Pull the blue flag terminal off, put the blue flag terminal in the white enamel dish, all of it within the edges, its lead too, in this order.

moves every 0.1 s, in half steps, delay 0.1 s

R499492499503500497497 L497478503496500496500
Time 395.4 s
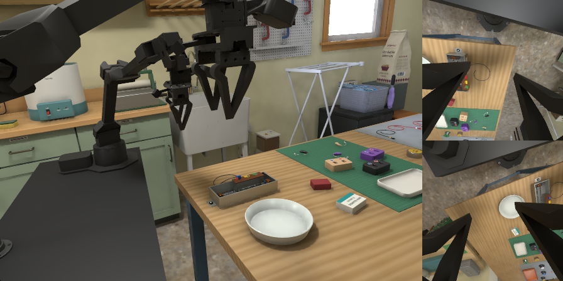C519 R504526351500600499471501596066 L478552432499600501471499596066

R504498517 L492472514
R510506545503498497495 L482462535493500493500
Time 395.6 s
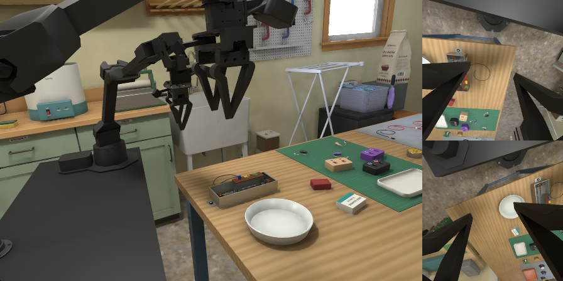C519 R504526351500600499471501596063 L478552432499600501471498596066

R517520581503496500500 L474454552
R523530611504494498495 L468444561
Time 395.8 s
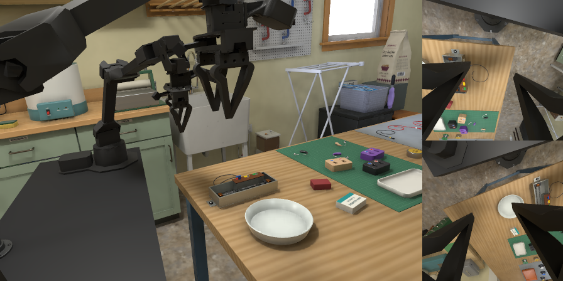C519 R505527355500600499470501595058 L476553435498600502471498596066

R525542626504494498500 L472448551
R524548633504494498494 L480458533
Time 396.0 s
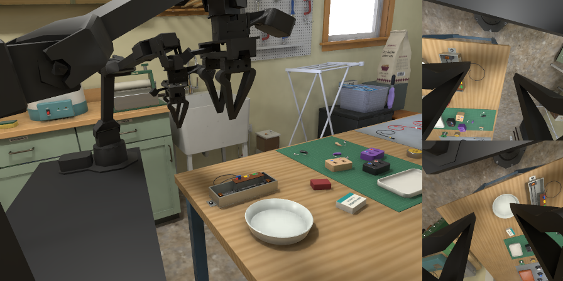C519 R507532367500600499468501595047 L474551439499600501471499596066

R524556636504492498500
R524560636504492498495 L492466512
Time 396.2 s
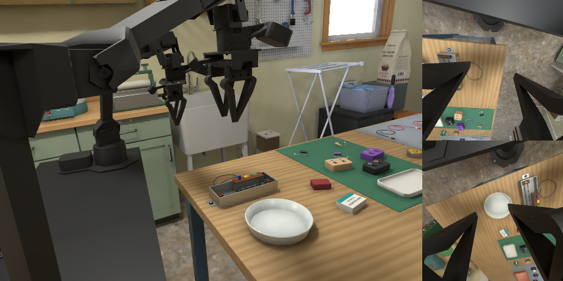C519 R508535374500600499467501594047 L473551440499600501471499596066

R524564636504492498500
R522568635504494498495
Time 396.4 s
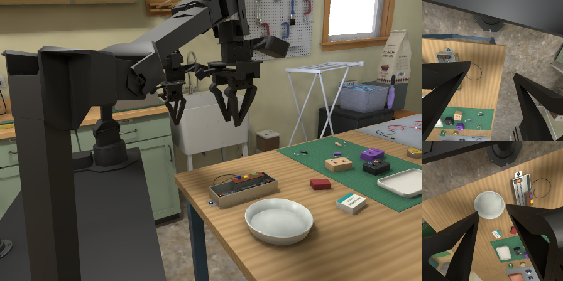C519 R510541385500600499465501594042 L473551440499600501471499596066

R518574631504494498500
R516580627504494498495
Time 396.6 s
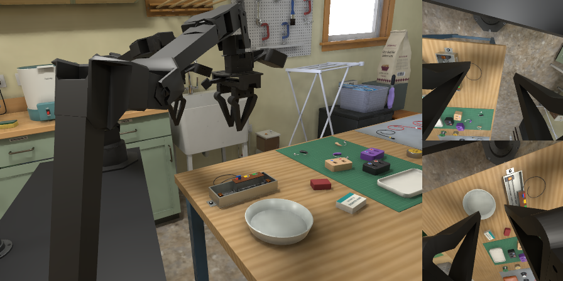C519 R512547394499600499464501593037 L473551440499600501471499596066

R515588620504492498500
R513596613504492498497
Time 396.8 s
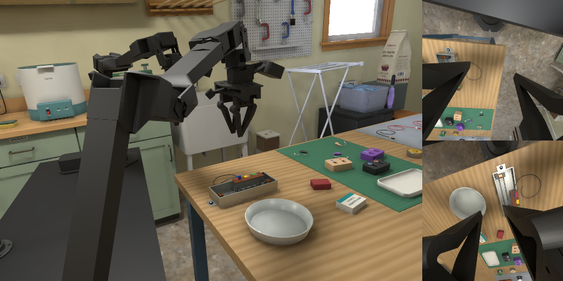C519 R513554404499600499462501593032 L473551440499600501471499596066

R511602600504492498500
R508606583
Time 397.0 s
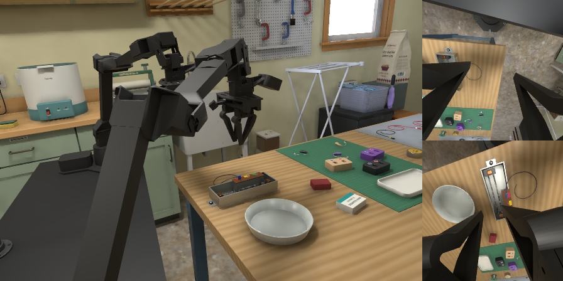C519 R515565413499600499460501592029 L473551440499600501471499596066

R507596561504496498500
R503578541
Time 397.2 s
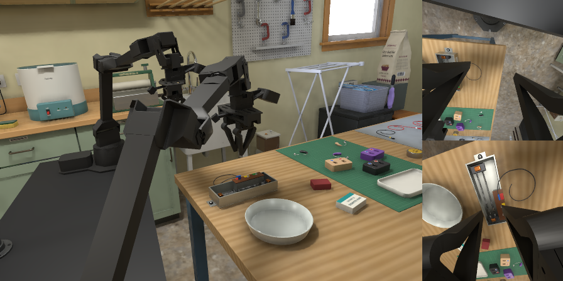C519 R515572417499600499459501591029 L473551440499600501471499596066

R502550524
R500526511504498498500
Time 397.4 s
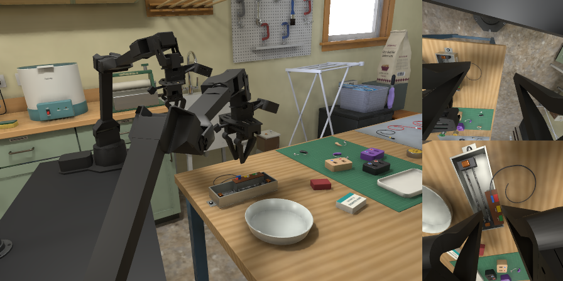C519 R515577419500600500459500591029 L473551440499600501471499596066

R500508506506500497500
R499496504
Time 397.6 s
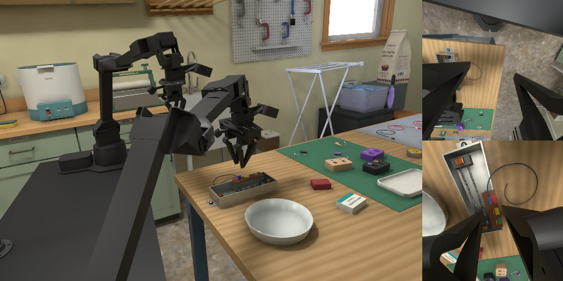C519 R516580419500600500459500591029 L473551440499600501471499596066

hold
R497474503
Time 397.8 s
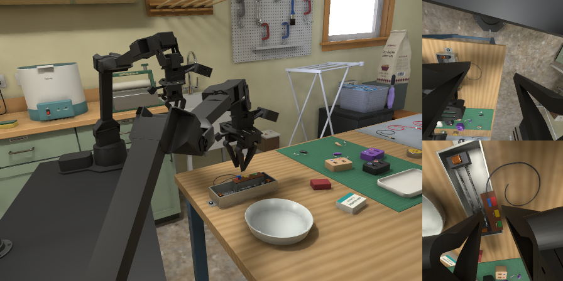C519 R516581419500600500459500591029 L473551440499600501471499596066

hold
R499472501
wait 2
R501478499508500497489
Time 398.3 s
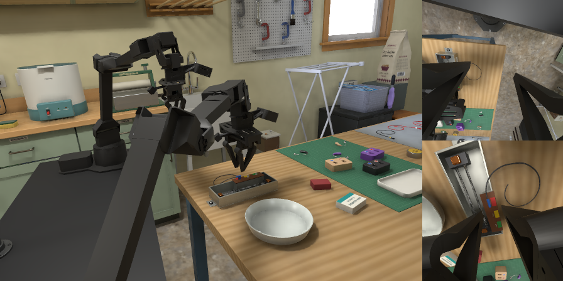C519 R515581420500600500459500591029 L473551440499600501471499596066

R503484494510502498500
R504488493511502500500
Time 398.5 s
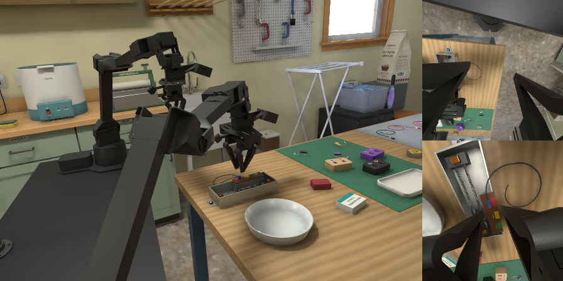C519 R515584419499600499459501591018 L473551440499600501471499596066

R505478494514502499500
R506470497
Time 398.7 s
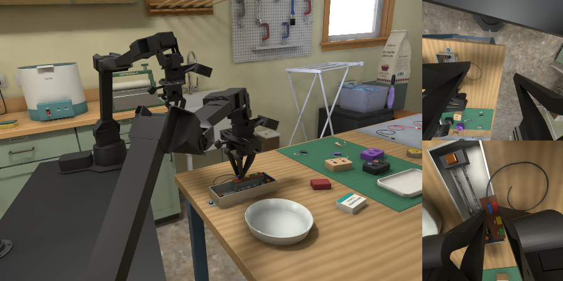C519 R515587418498600499460500591018 L473551440499600501471499596066

R506466500515500498500
R504460501513500498500
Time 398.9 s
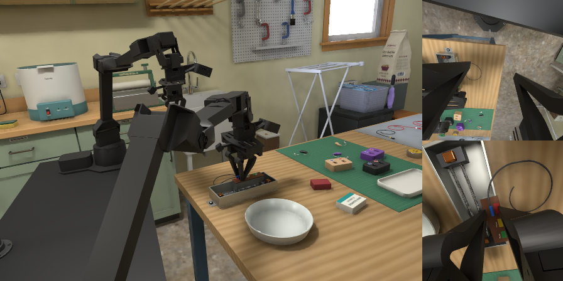C519 R516588418498600501460498592018 L473551440499600501471499596066

hold
hold
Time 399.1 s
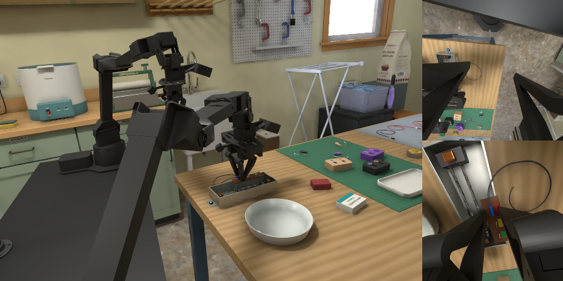C519 R516588418497600502460497592018 L473551440499600501471499596066

R504462501508500497482
hold
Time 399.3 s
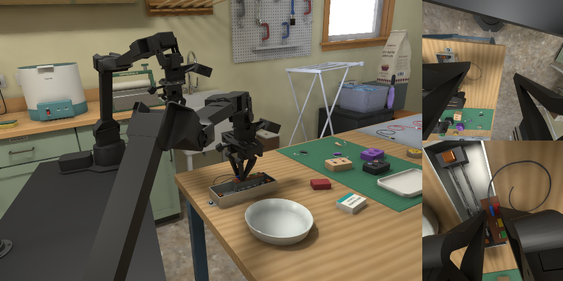C519 R516588419497600502460497591004 L473551440499600501471499596066

hold
hold
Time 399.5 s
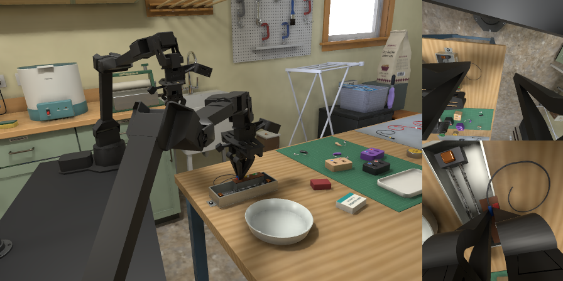C519 R515588419497600502460497591003 L473551440499600501471499596066

hold
R506466500
R507468501
R507462504508500494500
R507452504
R509442505511500494500
R507432507512500492500
R507426507
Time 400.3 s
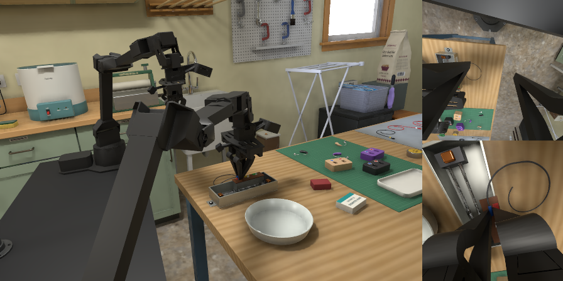C519 R515588419497600502460497591003 L473551440499600501471499596066

R507420507515500492500
R507418507
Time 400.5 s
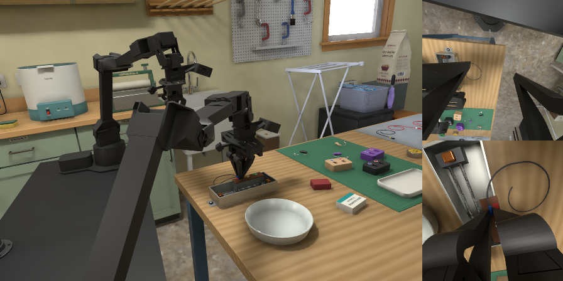C519 R515587419497600502460497591003 L473551440499600501471499596066

R507420507514500494500
R506426505511500494500
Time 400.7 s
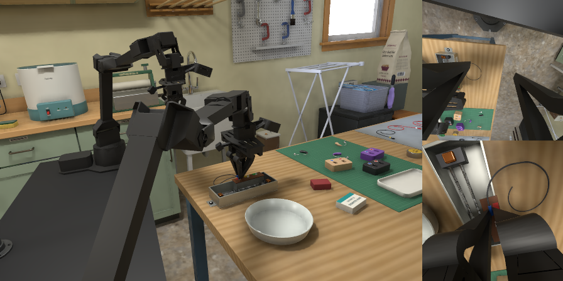C519 R515587418497600502460497591004 L473551440499600501471499596066

R504434504507500495500
R504446504
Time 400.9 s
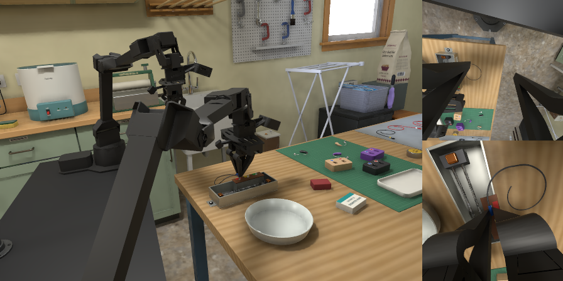C519 R516585419497600502459497591003 L473551440499600501471499596066

hold
hold
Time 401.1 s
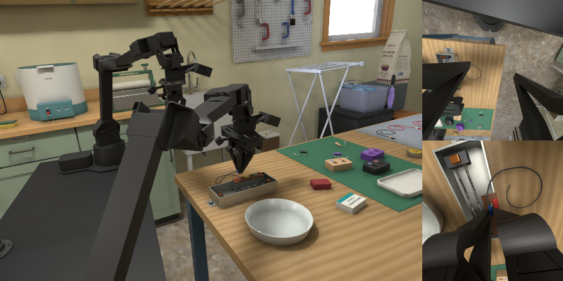C519 R516583419498600502459497591003 L473551440499600501471499596066

hold
R503440500514502497500
R500408497521502495500
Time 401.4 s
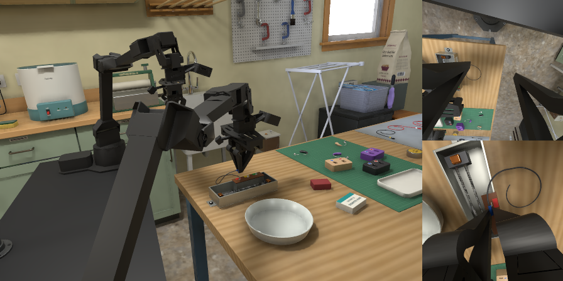C519 R516583419498600502459497591003 L473551440499600501471499596066

R501362496531502490500
R501316496539502484500
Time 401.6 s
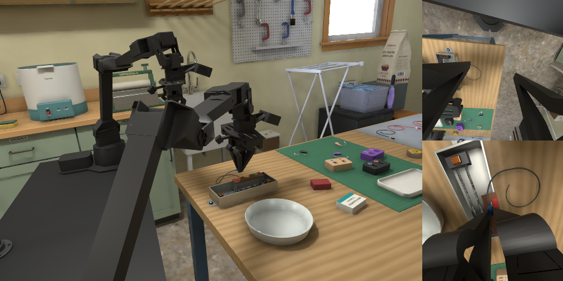C519 R516579418498600506460494591003 L473551440499600501471499596066

R498294496546502480500
R495288493550502478500
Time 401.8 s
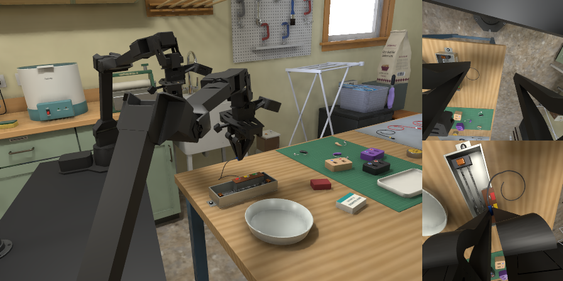C519 R516568418501599514460488591003 L473551440499600501471499596066

R495282493553502478500
R494282489551500477500
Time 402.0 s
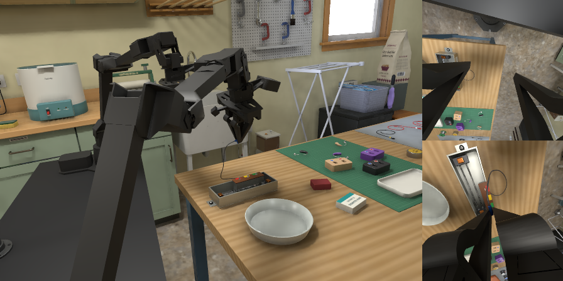C519 R516555419506597525459480589003 L473551440499600501471499596066

R498290479551500477500
R502298469549500477500
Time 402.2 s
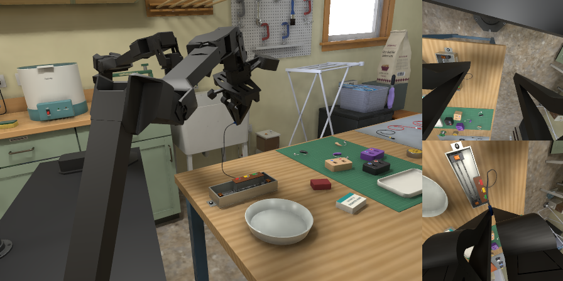C519 R516544418510593534458473587003 L473551440499600501471499596066

R508318450539500479500
R514346431528500482500
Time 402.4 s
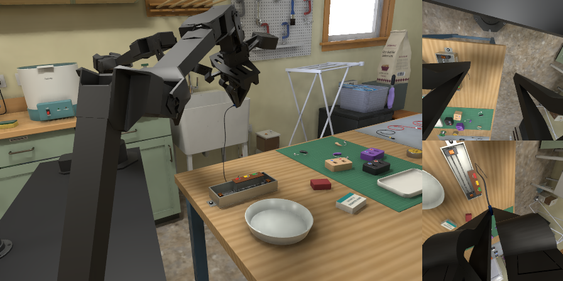C519 R516533416514589542457467584003 L473551440499600501471499596066

R521382413514502488500
R528412396501502493500
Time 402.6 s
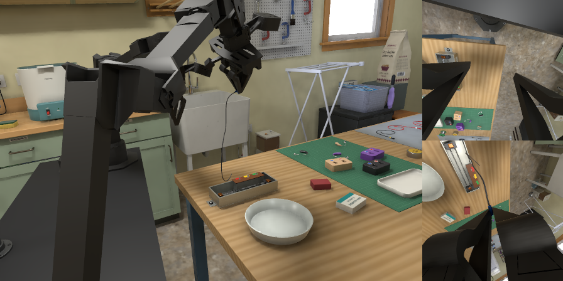C519 R518526412517588545456466583003 L473551440499600501471499596066

R535438377490502496500
R540456365482502499500
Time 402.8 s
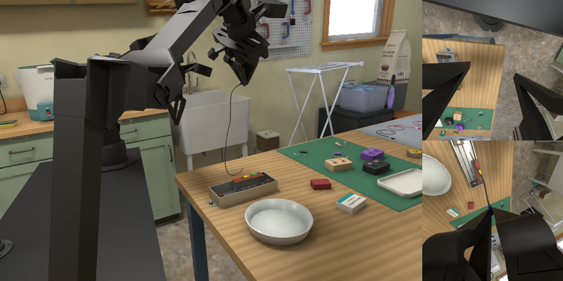C519 R521523404517589542456469584003 L473551440499600501471499596066

R541464361480502501500
R540466363479504502500
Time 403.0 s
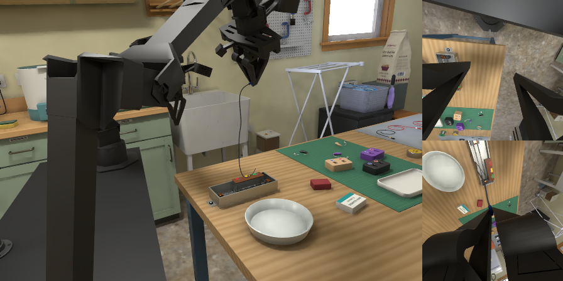C519 R525523395517592535456475586003 L473551440499600501471499596066

R537470374480502504500
R535474388480502506500
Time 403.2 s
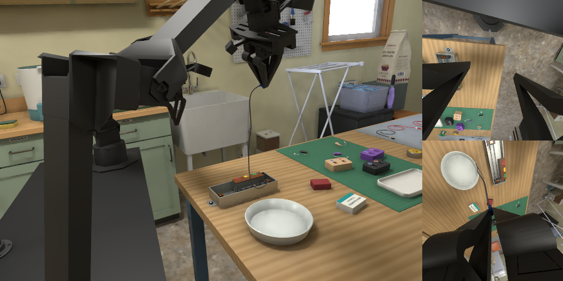C519 R530524384514595527458481589003 L473551440499600501471499596066

R530482408482502508500
R528486428485502508500
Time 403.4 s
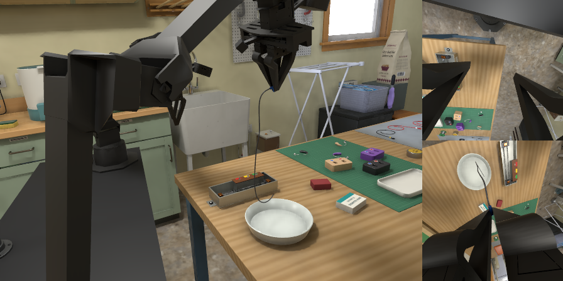C519 R532523378512597523458484589003 L473551440499600501471499596066

R521494451488502508500
R519498468492500506500
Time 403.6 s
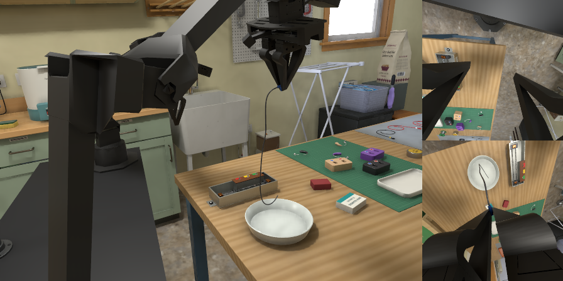C519 R533523374510598518459487590003 L473551440499600501471499596066

R511494480
R505492488500500500500
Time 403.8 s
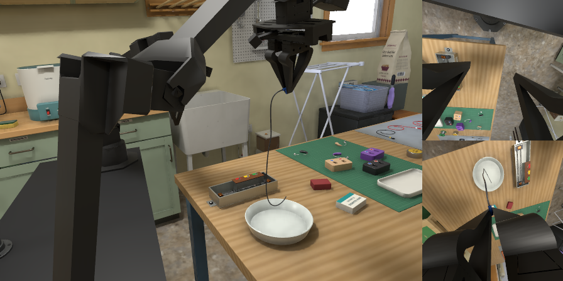C519 R535524372508598516459489591003 L473551440499600501471499596066

hold
hold
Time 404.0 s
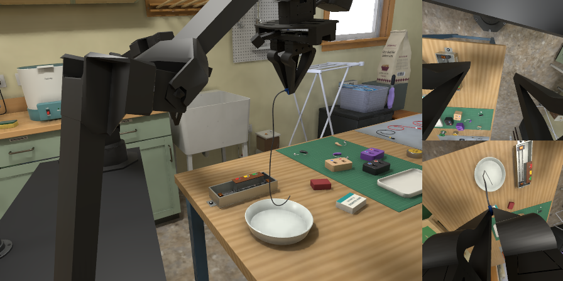C519 R535524372508598516459489591003 L473551440499600501471499596066

hold
hold
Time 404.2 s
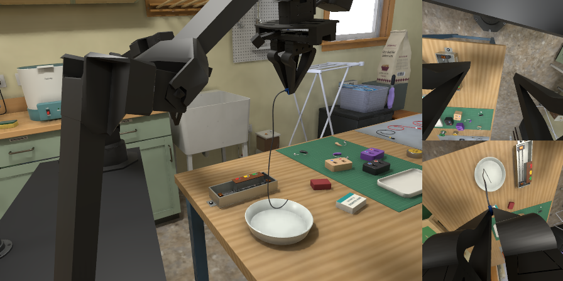C519 R535524372508598516459489591003 L473551440499600501471499596066

hold
R494498495503500497500
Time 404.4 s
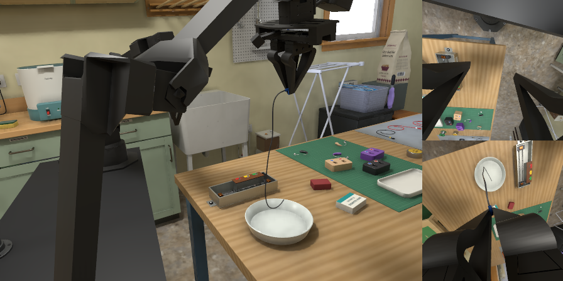C519 R535524372508598516459489591003 L473551440499600501471499596066

R491512489504500496500
R491540489503500497500
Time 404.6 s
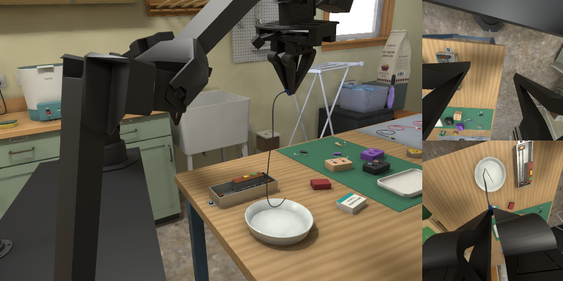C519 R535527372507599515460489591003 L473551440499600501471499596066

R491558486504500496500
R495576487503500497500
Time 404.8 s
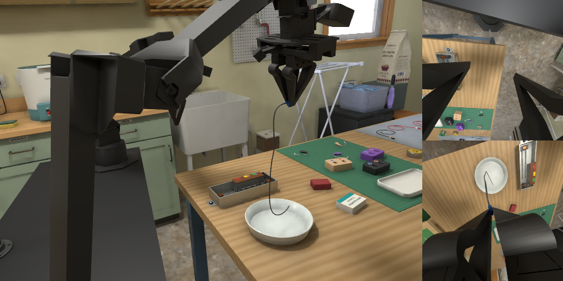C519 R535532372506599514459489591003 L473551440499600501471499596066

R498590487501500499500
R499596486499500499500
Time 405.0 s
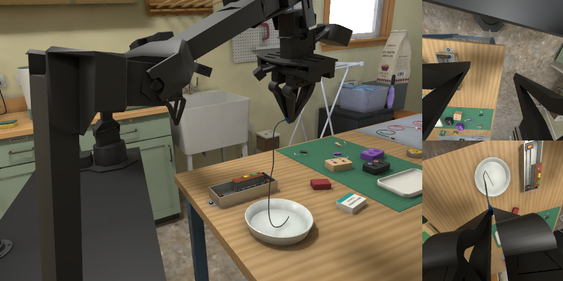C519 R535542372505599513460490591003 L473551440499600501471499596066

R501600484497500500500
R505614488496500502500
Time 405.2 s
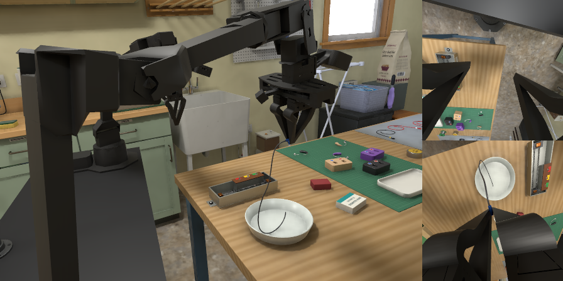C519 R535551371503599511460491591003 L473551440499600501471499596066

R508626494495500506500
R516630504495500506500
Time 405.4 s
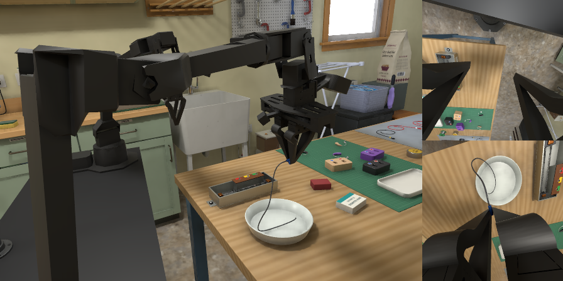C519 R536560370502600510460492591003 L473551440499600501471499596066

R520632511493500507500
R522622515493500507500
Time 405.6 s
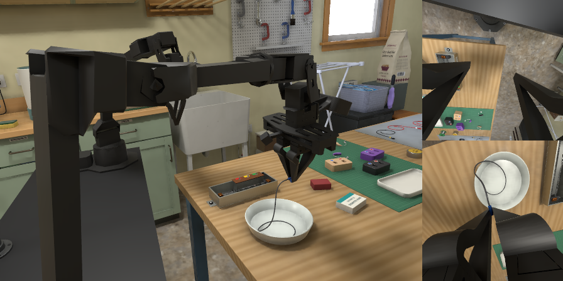C519 R537571371500600507460493591003 L473551440499600501471499596066

R519608515495500506500
R515588511
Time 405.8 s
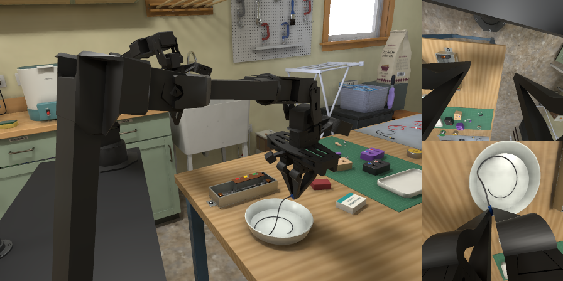C519 R539580372498600505460494591003 L473551440499600501471499596066

R509570508497500503500
R504554504
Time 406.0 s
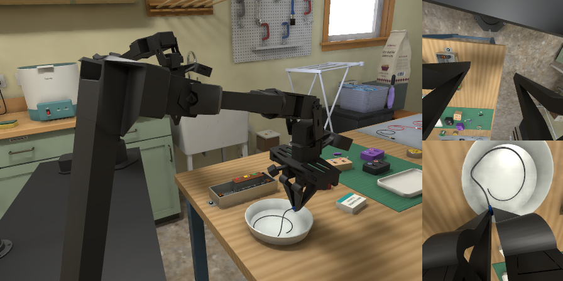C519 R539586373497600504460495591003 L473551441499600501471499596066

R501540501499502501500
R500532500
